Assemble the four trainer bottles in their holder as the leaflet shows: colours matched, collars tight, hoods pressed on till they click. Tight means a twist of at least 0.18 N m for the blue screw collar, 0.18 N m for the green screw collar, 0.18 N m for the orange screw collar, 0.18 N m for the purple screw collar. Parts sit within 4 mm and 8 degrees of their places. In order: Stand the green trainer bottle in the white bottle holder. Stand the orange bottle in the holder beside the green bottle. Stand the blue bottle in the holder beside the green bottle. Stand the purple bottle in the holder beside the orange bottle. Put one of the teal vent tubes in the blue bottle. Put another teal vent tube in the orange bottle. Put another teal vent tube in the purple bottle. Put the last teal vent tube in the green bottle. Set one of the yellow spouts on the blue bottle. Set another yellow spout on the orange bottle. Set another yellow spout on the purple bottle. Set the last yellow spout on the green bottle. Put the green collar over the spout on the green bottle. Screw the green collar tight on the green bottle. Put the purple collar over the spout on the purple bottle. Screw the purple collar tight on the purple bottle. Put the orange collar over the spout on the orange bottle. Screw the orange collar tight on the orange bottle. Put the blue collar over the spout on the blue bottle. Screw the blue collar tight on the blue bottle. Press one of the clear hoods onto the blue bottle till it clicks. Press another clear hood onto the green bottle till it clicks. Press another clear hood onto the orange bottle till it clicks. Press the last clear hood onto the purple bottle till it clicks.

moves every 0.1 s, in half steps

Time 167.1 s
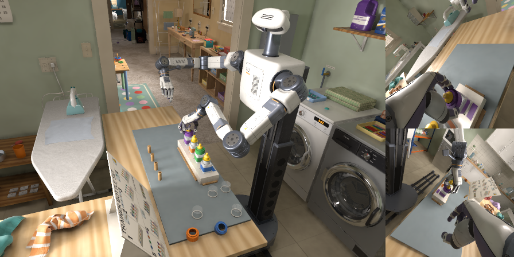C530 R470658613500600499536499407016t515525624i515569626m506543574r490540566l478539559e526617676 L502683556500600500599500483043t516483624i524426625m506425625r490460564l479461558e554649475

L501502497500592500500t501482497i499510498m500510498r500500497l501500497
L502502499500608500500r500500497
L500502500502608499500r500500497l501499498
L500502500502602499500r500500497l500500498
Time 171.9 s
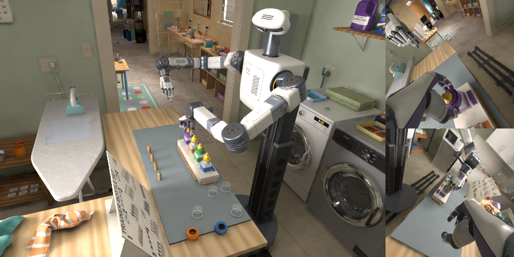C530 R470658613500600499536499407016t515525624i515569626m506543574r490540566l478539559e526618676 L502684556500600499531499405042t515483624i524426625m506426625r491460558l479460553e549632462

L500502500502592499500
L500502500500598500500m500508498r499499499l500499499
L500502500500606500500
L498502501499610498500
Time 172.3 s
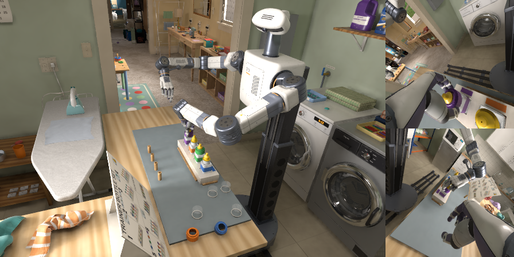C530 R470658612500600499536500407016t515525624i515569626m506543574r490540566l478539559e526618676 L502684556499600500463499407042t516483624i524426625m506426625r490459557l479459552e542628470

L498502501499610498500t500481497r500499499l500499499
L501504502499610498500e459474603
L501504502500606500500t499485498i499507499m500507499
L500502500500576500500t500494500i500503500m500503500
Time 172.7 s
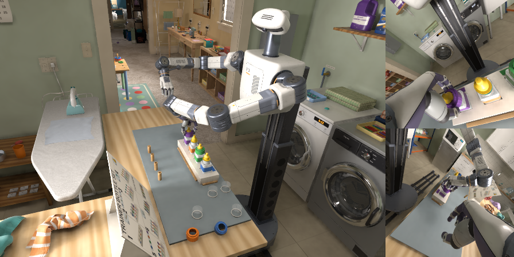C530 R470658612500600499536499407016t515525624i515569626m506543574r490540566l478539559e526618676 L502684556499600501411500455043t516484624i524426625m506426625r490458556l478458551e534624489

L501502502499540498500t500501500i500499500m500499500r500501501l500501501
L500504500497514499500t500503500i500497500m500497500
L500502500498500501500t500504500i500495500m500495500
L499500498498462501500t499506500i500492500m500492500r500500502l500500502
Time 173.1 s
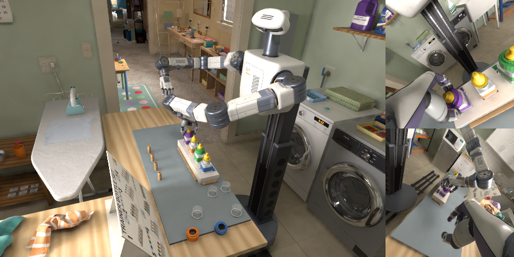C530 R470658613500600499536499407016t515525624i515569626m506543574r490540566l478539559e526618676 L502684556499600500408499462051t516487625i524422625m506422625r490459557l478459552e533624495

L500500500500422500500t499503500i500494500m500494500r500499505l501502503e518518427
L499500498500398500500l501502505
L501498497500392500500r500500503l500500503
L502498499502390499500r500500502l500500503e542516404
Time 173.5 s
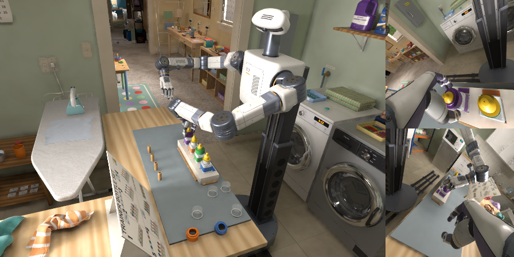C530 R470658612500600499536499407016t515525624i515569626m506543574r490540566l478539559e526617676 L502684556500600498453498412058t515490625i524417625m506417625r490459562l478460557e539627478

L501500502503392501500r500500502
L501500502503394501500r500500502l501501502
L502500504503398501500r500500502e543528448
L501498502503402501500l500500501e544546468
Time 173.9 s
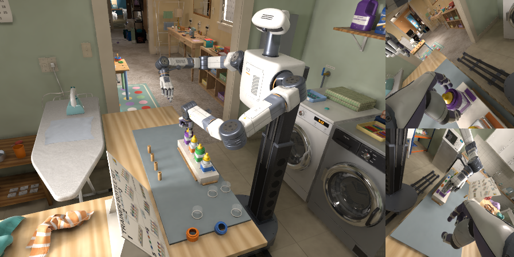C530 R470658613500600499536499407016t515525624i515569626m506543574r490540566l478539559e526617676 L502684556500600499523499403058t515490625i524417625m506417625r490459565l479461559e546630464

L500500500501404502500r500501501
L497498499500402500500
L499500503500398500500
L499500503498394501500
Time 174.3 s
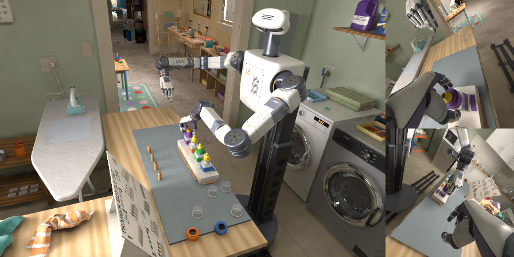C530 R470658612500600499536499407016t515525624i515569626m506543574r490540566l478539559e526618676 L502684556501600500580499440058t515490625i524417625m506417625r490460566l478461559e553640464

L499500503499392503500
L500498500499406503500t500495500i500505500m500505500
L500500500498440501500
L500500500497472499500i500505500m500505500
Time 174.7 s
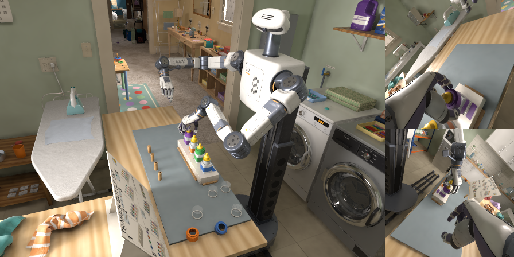C530 R470658613500600499536499407016t515525624i515569626m506543574r490540566l478539559e526618676 L502684556500600501599500490050t515486625i524421625m506421625r490460566l478461559e555650475

Lt500496500i500505500m500505500
Lt500496500i500505500m500505500
Lt500501500i500505500m500505500
Lt500499500i499500500m500501500
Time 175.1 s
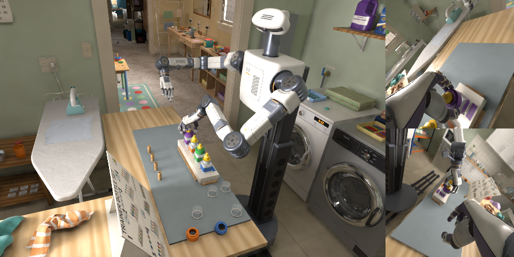C530 R470658613500600499536499407016t515525624i515569626m506543574r490540566l478539559e526618676 L502684556501600500600499492046t515486625i524426625m506425626r490460566l478461559e554650476

Lt500492499i499502500m500503499r500500499
L500502500500504500500t501484497i499504499m500505498r500500497l501500497
L500502500500538500500t501481497i500508499m500508498
L502502499500580500500t501483497m500509497r500500497
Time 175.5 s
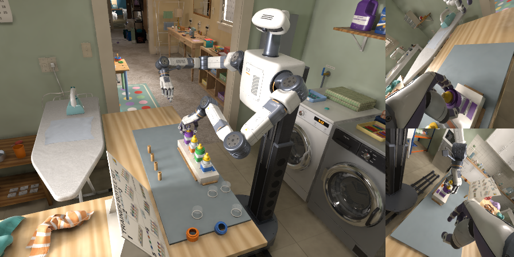C530 R470658613500600499536499407016t515525624i515569626m506543574r490540566l478539559e526618676 L502684556501600499597499475043t516483624i524425625m506425625r490460563l479461557e554649474

L501502497500604500500t500483497i499510498m500510497r500500497l501499497
L502502499502610499500e483430437
L500502500502604499500r500500497
L500500500502598499500t501482497r500500497l500500498
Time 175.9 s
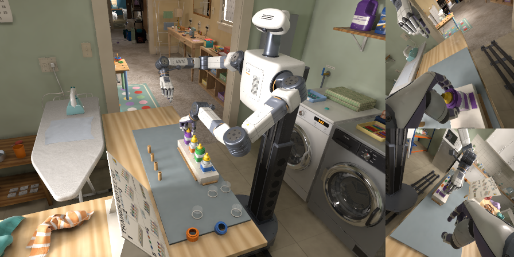C530 R470658612500600499536499407016t515525624i515569626m506543574r490540566l478539559e526618676 L502684556500600499556499417043t515483624i523426625m507426625r491460560l479460554e551637463

L500500500502594499500
L500500500502594499500
L498502501502596499500m499509498r499499498l500499499
L498502501502600499500
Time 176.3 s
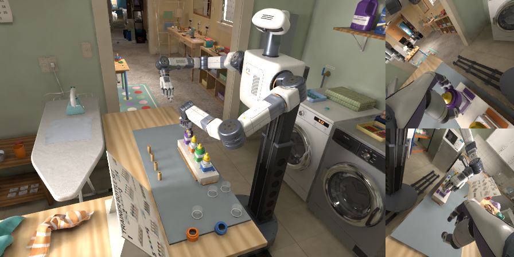C530 R470658612500600499536499407016t515525624i515569626m506543574r490540566l478539559e526618676 L502685556500600499494499400042t516484624i523426625m506426625r490460557l479460552e545630465

L498502501500608500500
L499502503500610500500t499482497r500498499l500499499e454482589
L499502503500612500500
L501502502500612500500
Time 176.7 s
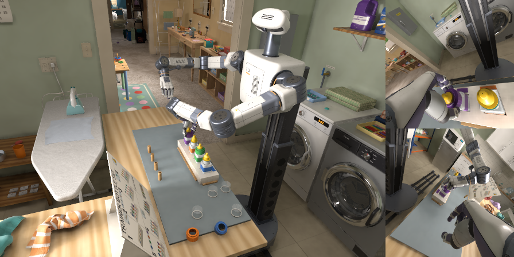C530 R470658612500600499536500407016t515525624i515569626m506543574r490540566l478539559e526617676 L502685556499600500427499432042t518484624i523426625m505426625r490458556l478458551e537627481

L501502502499602498500
L500500500499566498500t496482497i500509499r500499500
L500500500t493482497m501506499
Lt491482496
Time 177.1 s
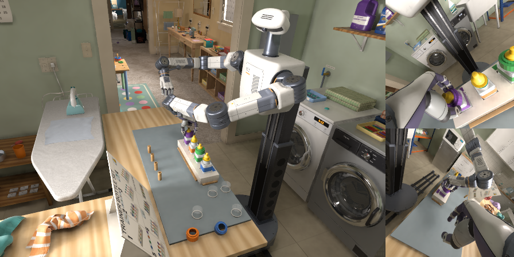C530 R470658613500600499536499407016t515525624i515569626m506543574r490540566l478539559e526618676 L502685556499600500407499463041t521482625i524426625m505427625r490457556l478458551e534624494

hold
Lt494484497m501507498
Lt496493499i500504499m501504499
Lt501500500i500499500m500501500
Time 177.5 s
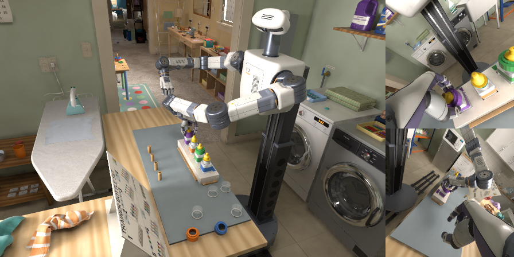C530 R470658613500600499536499407016t515525624i515569626m506543574r490540566l478539559e526617676 L502685556500600500407500463042t520483625i524426625m505426625r490457556l478458551e534624495

L501498502t500502500i500497500m500498500
L500496500t499500500i500499500m500499500
L500478500t499501500i500498500m500498500e495482494
L499448498t499505500i500495500m500494500
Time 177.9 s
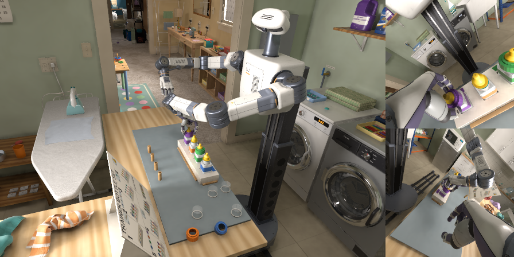C530 R470658613500600499536499407016t515525624i515569626m506543574r490540566l478539559e526618676 L502682556499600500407499464046t520485625i524424625m505424626r490457556l478458551e533623494

L501424479500490500500t497511500i500489500m500489500r500500503l500500503
L502416452500476500500t496508500i500491500m501491500r500501504l500501503e502458422
L503436419500462500500t496504500r500504505l501502506e519466389
L505468398500450500500r500502505l500501503e538486374
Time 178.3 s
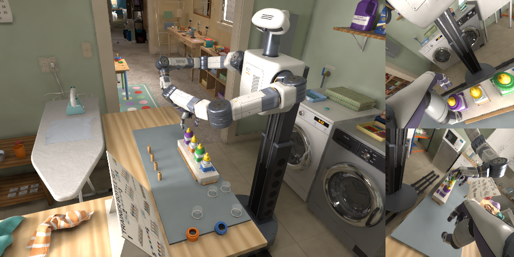C530 R470658613500600499536499407016t515525624i515569626m506543574r490540566l478539559e526617676 L503667545499600499415499447065t516494625i524414625m506414626r490460561l479460556e534615480

L508502385501442497500r500500504l500500503e558508368
L506516382501440497500t499499500r500499503l500500502
L505520385502442499500r500500502
L505520385500440500500
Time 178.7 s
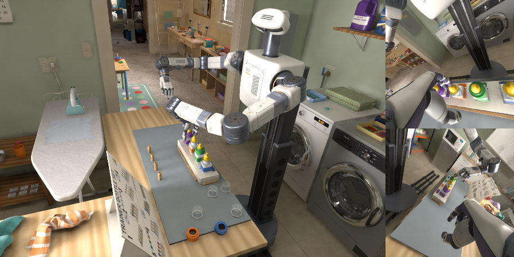C530 R470658613500600499536499407016t515525624i515569626m506543574r490540566l478539559e526618676 L504670522500600500443500418064t515493625i524414625m506414626r490459565l478460558e547617455

L509522383500440500500r500501501l500501501e590504404
L506520382500440500500r500500501e591498414
L506520382500442500500e592498425
L506520386500442500500l501500501e589500438
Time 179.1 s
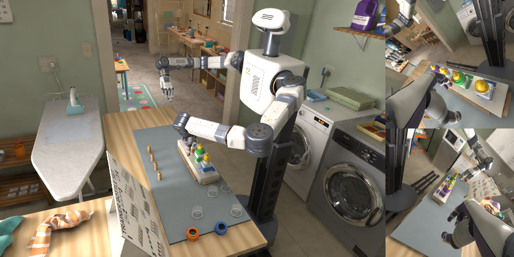C530 R470658612500600499536499407016t515525624i515569626m506543574r490540566l478539559e526617676 L505674498500600500482500402064t515493625i524414625m506414626r490460566l478461559e565618437

L506520386500442500500e588496445
L507520384500442500500e588494452
L507520384500442500500e582490459
L506520386500442500500
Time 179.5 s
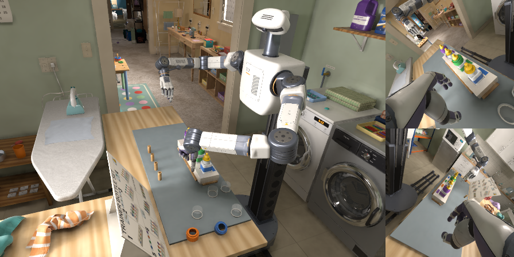C530 R470658613500600499536499407016t515525624i515569626m506543574r490540566l478539559e526618676 L506678475500600500523500403064t515493625i524414625m506414626r490460566l479461560e582617427

L505520385500442500500
L506520382498440501500
L505520385498440501500
L506520386500442500500
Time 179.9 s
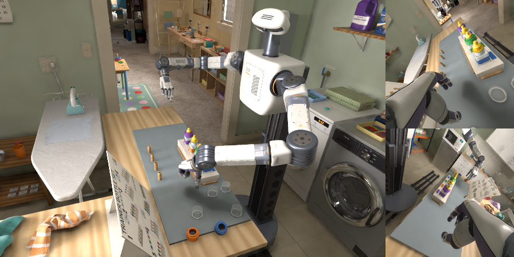C530 R470658613500600499536499407016t515525624i515569626m506543574r490540566l478539559e526618676 L507682451500600500561500421064t515493625i524414625m506414626r490460566l479461560e596616423

L506520386500442500500
L507520384500442500500e538486491
L506520382498440501500
L504520383498440501500
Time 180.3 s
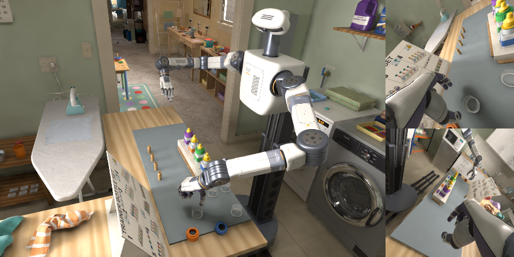C530 R470658613500600499536499407016t515525624i515569626m506543574r490540566l478539559e526618676 L508686428500600500588500452064t515493625i524414625m506414626r490460566l479461560e604614421

L506528386498442501500
L506538395500448500500
L505554419500460500500
L501566454498476501500
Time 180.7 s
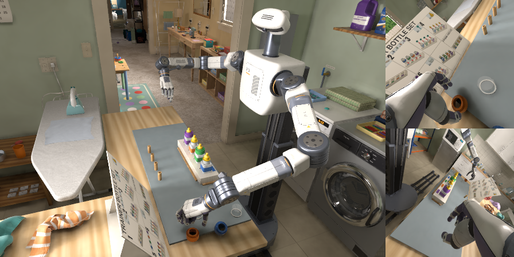C530 R470658613500600499536499407016t515525624i515569626m506543574r490540566l478539559e526618676 L509695408500600501598500483064t515493625i524414625m506414626r490460566l479461560e606616421

L499556485497490499500
L499528498
hold
L501500502
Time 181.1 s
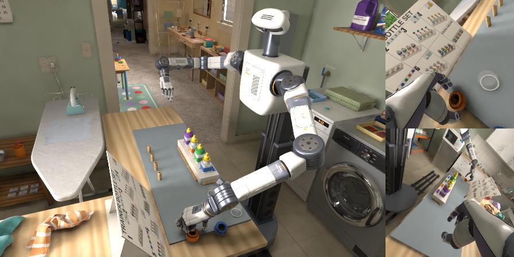C530 R470658613500600499536499407016t515525624i515569626m506543574r490540566l478539559e526618676 L509700407501600500599499485064t515493625i524414625m506414626r490460566l479461560e604619422

hold
hold
L500504500
L500516500
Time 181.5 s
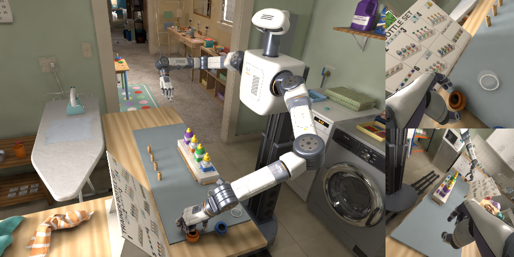C530 R470658613500600499536499407016t515525624i515569626m506543574r490540566l478539559e526618676 L509701407501600500599499485064t515493625i524414625m506414626r490460566l479461560e604619422

L500530500501502502500t500496500i500505500m500505500
L498536501e486516507
L499532498i500505500m500505500
L499518498t500496500i500505500m500506500
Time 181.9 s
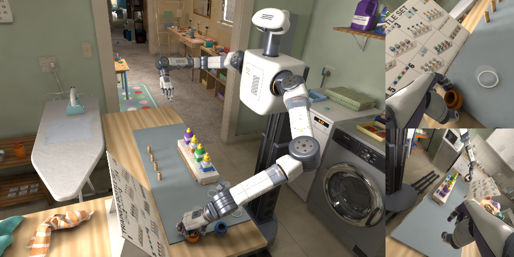C530 R470658613500600499536499407016t515525624i515569626m506543574r490540566l478539559e526617676 L509707407500600500599500484055t515489625i524419625m506419626r490460566l479461560e601622424

Li500505500m500506500
Lt500496500i500505500m500506500
Lt500496500i500505500m500506500
Lt500496500i500505500m500506500
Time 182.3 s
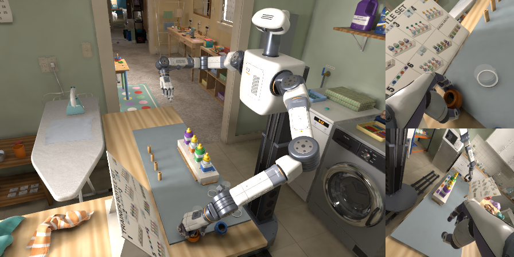C530 R470658613500600499536499407016t515525624i515569626m506543574r490540566l478539559e526617676 L509708407500600500599500484045t515486625i524426625m506426626r490460566l479461560e601623424

Lt500501500i500505500m500501500
Li500505500m500500499
L499482503t500494499i499502499m500504498l500500499
L500452509500498500500t501486498i499503499m500507498r500500497l500500498
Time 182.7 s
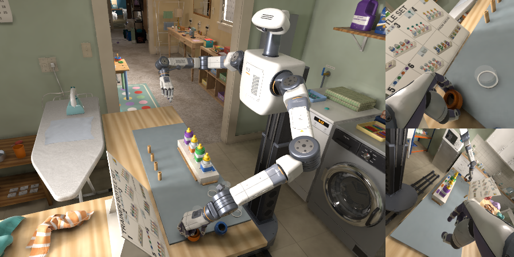C530 R470658612500600499536499407016t515525624i515569626m506543574r490540566l478539559e526617676 L509705408500600500599500484044t515486625i524428625m506427625r490460566l479461559e602622424

L500432530t501479497i499506499m500509498l500500497
L501434563500496500500i499508499m500510498r500500497
L501446592500494500500i499509498m500511497r500500497l501499497
L500458608500492500500
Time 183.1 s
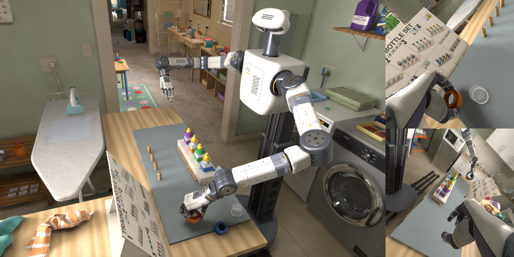C530 R470658613500600499536499407016t515525624i515569626m506543574r490540566l478539559e526617676 L509693421500600499599500488042t515485625i524428625m506428626r490460562l479460556e607614421

L498466614502490499500r500500497l501499498
L499470615502490499500r500500497l500500498
L498470614502490499500
L500470613500490500500r499499497l500500498e485502501
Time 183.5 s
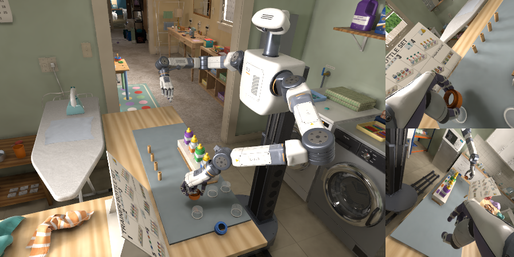C530 R470658613500600499536499407016t515525624i515569626m506543574r490540566l478539559e526617676 L509687444500600500600500494042t515485625i524428625m506428626r491460559l479460553e609612420

L500470613500492500500
L499470615500492500500
L498472614502490499500r500499499l500499499
L499472611502490499500
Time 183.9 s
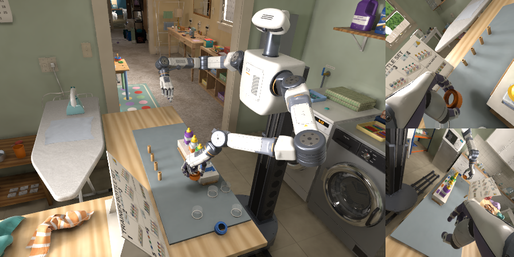C530 R470658613500600499536499407016t515525624i515569626m506543574r490540566l478539559e526618676 L509681467500600500600500501042t515485625i524429625m506428626r490459557l478459552e603615421

L498470614500492500500
L499470615500492500500r500499499l500499499e428526522
L499470615500492500500e418526529
L500470613500492500500e413526536
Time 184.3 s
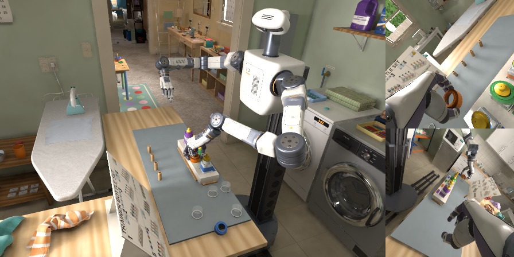C530 R470658613500600499536499407016t515525624i515569626m506543574r490540566l478539559e526618676 L509675490499600500600501507042t515485625i524429625m506428626r490458556l478458551e589620426

L500470613500492500500e407528546
L498470614500492500500e401528556
L498472614501492497500e398526569
L498470614499492498500e398524580
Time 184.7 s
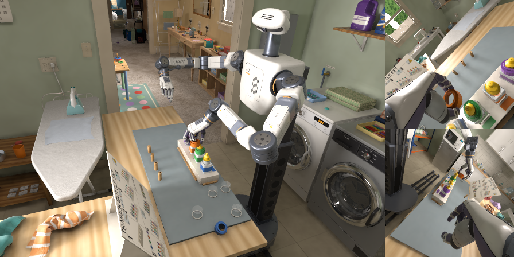C530 R470658612500600499536499407016t515525624i515569626m506543574r490540566l478539559e526617676 L509669513500600500599500512042t515485625i524429625m506428626r490458556l478458551e570626437

L499472615500492500500e400520590
L501474614500490500500e405518599
L500494595500492500500e429518589
L501526563e465524559
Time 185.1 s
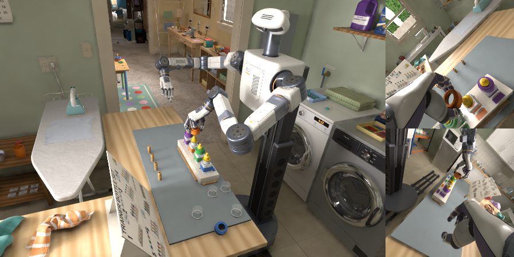C530 R470658613500600499536499407016t515525624i515569626m506543574r490540566l478539559e526618676 L509666534500600500598500518042t515485625i524429625m506428626r490458556l478458551e552630455

L501542529e492522529
L502528508
hold
L500500500
